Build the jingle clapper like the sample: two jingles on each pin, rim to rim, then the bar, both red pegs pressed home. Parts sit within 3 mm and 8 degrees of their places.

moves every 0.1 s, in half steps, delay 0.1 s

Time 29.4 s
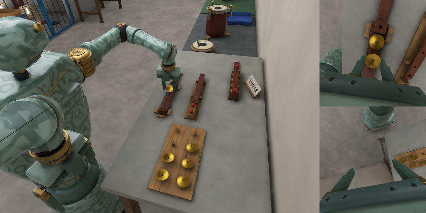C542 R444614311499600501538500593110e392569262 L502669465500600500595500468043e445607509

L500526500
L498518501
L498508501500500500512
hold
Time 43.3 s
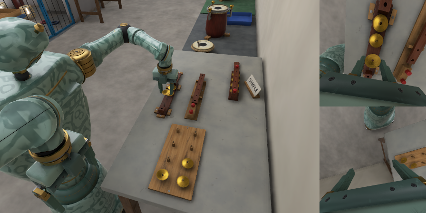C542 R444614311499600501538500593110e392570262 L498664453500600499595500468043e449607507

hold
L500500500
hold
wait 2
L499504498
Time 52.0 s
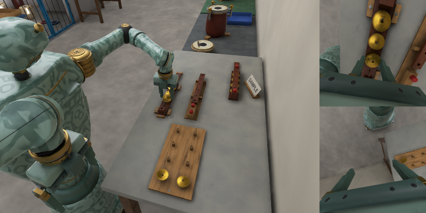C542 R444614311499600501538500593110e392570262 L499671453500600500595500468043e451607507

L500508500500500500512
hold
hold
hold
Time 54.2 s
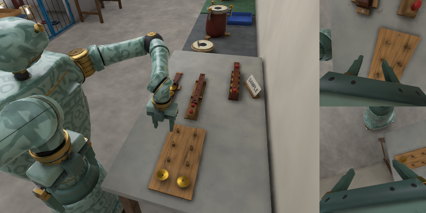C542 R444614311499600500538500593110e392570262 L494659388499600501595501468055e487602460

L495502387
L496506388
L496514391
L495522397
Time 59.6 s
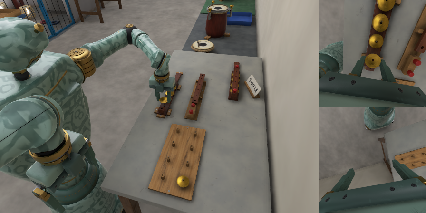C542 R444614311499600501538500593110e392570262 L495666441500600500595500468043e457607503

L498520501
L497524500
L500526500
L500524500
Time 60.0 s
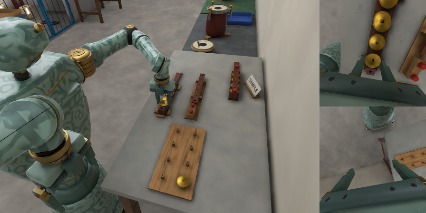C542 R444614311499600501538500593110e392570262 L494671441500600500595500468043e457608503

L500516500
L500508500500500500512
L497504500
hold
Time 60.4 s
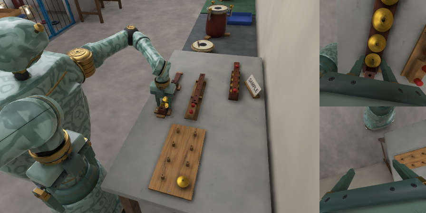C542 R444614311499600501538500593110e392570262 L495675441500600500595500468055e457609502

hold
L500498500
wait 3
L498478501
L499456496
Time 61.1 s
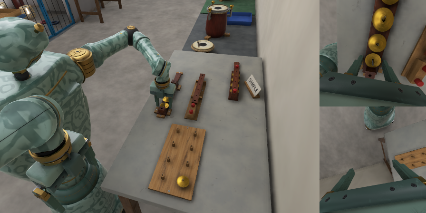C542 R444614311499600501538500593110e392570262 L495674441500600500595500468055e457609502

L503440475
L509438450
L513454423e561482452
L515472404e573480434
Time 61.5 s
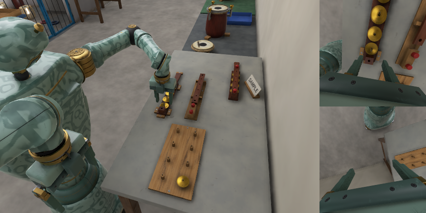C542 R444614311499600500538500593110e392570262 L496662434500600500595500468055e461607500

L516486395
L514492392
L514498392
L515500394
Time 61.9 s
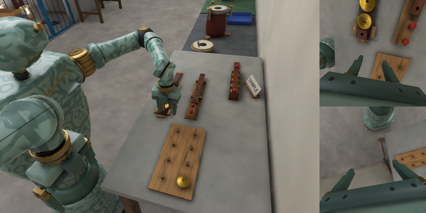C542 R444614311499600500538500593110e392569262 L499659411500600501595501468055e477603483

L515500394
L515500394
L517500392
L517500392
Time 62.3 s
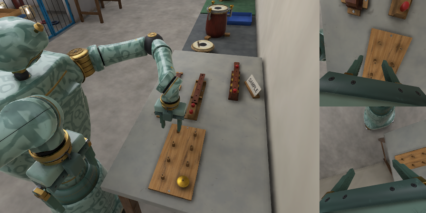C542 R444614311499600500538500593110e392569262 L502659388499600501595501468055e487602462

L517500392
L517502392
L517506392
L516510395
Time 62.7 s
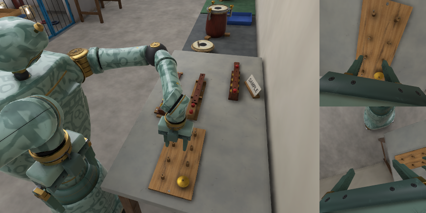C542 R444614311499600500538500593110e392569262 L505659365499600501595501468055e491602438

L516520398
L515534406
L512546432
L507550461
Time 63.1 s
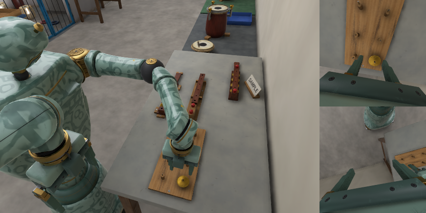C542 R444614311499600500538500593110e392569262 L508665344499600501595501468055e487606415

L503542485
L503530498
L501516502
L500508500499500498500
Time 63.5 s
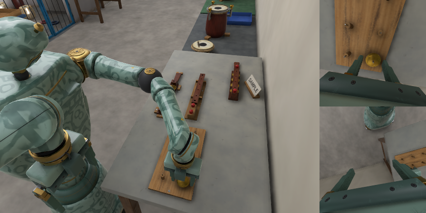C542 R444614311499600501538500593110e392569262 L509673341500600500595501468055e485612408

hold
L500500503
L500500503
hold
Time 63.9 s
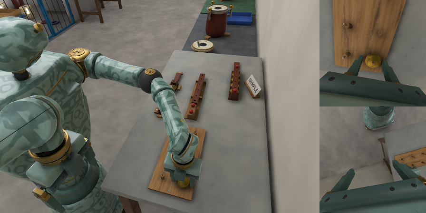C542 R444614311499600501538500593110e392569262 L509673341500600500595500468055e485612409

hold
hold
L498498501500500500481
hold
L500498500
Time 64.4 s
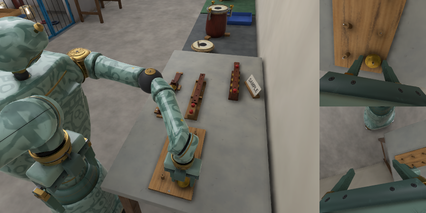C542 R444614311499600501538500593110e392569262 L509674341500600500595500468043e485613409

hold
hold
L498500501500500500490
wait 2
L500470500
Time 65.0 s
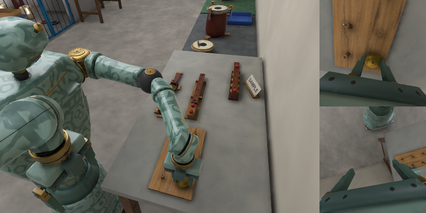C542 R444614311499600501538500593110e392569262 L509674341500600500595500468043e485613409

L498444504
L494438531
L490448559e522460569
L487464584
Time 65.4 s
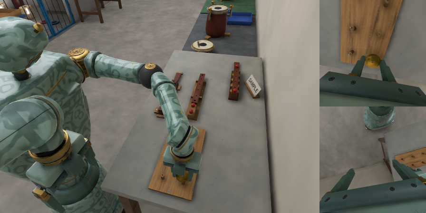C542 R444614310499600501538500593110e392569262 L508665343501600500595499468043e486607412

L484480599
L484490605
L482496606
L482498606
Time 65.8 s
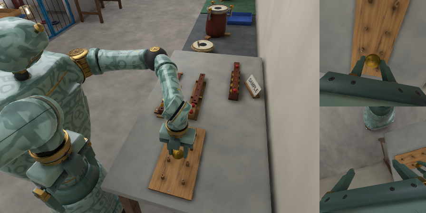C542 R444614311499600501538500593110e392570262 L506659362501600499595499468043e491603434

L482500606
L482500606
L482500606
L481500605
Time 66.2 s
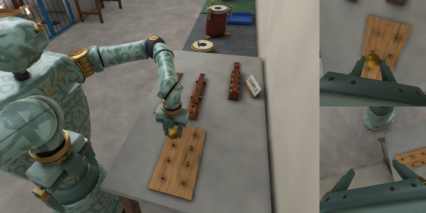C542 R444614311499600501538500593110e392570262 L503659385501600500595499468043e489602456

L482500606
L484500605
L484500605
L482502606
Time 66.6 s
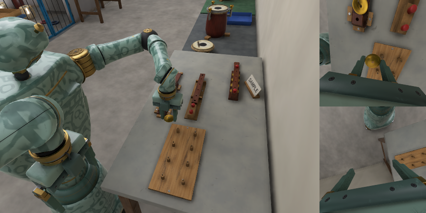C542 R444614311499600501538500593110e392570262 L500659407501600499595499468043e480603477

L482504606
L482510606
L483516600
L488524578
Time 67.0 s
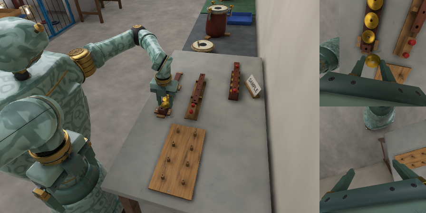C542 R444614311499600501538500593110e392570262 L496660429500600499595499468043e466605495

L491530550
L495526527
L497516510
L498506501
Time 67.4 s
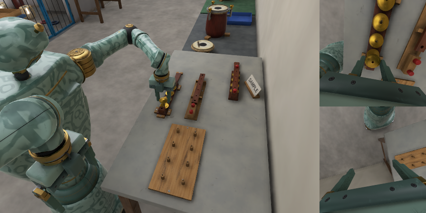C542 R444614311499600501538500593110e392570262 L495666441500600500595500468043e456607503

hold
hold
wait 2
L500504500
L503510500
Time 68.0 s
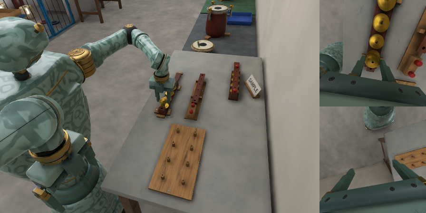C542 R444614311499600501538500593110e392570262 L494667441500600500595500468043e456607503

L501516502
L498518501
L497520500
L499522498
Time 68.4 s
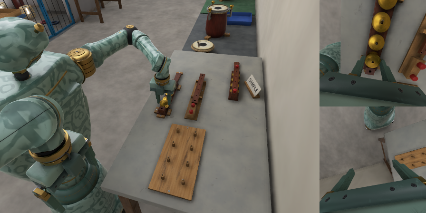C542 R444614311499600501538500593110e392570262 L495671441500600500595500468043e457608503

L500516500
L500508500500500500512
hold
hold
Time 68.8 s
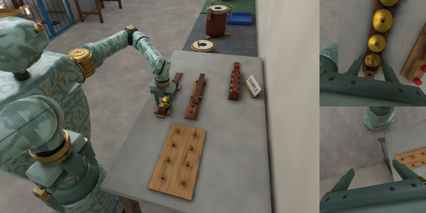C542 R444614311499600501538500593110e392570262 L495674441500600500595500468055e457608503

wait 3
L498482501
L502464503500500500491
L522452515
L545450531
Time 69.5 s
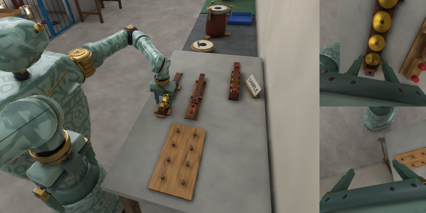C542 R444614311499600501538500593110e392570262 L495670442500600500595500468053e457608503

L566462545
L581478554
L586488557
L584494558
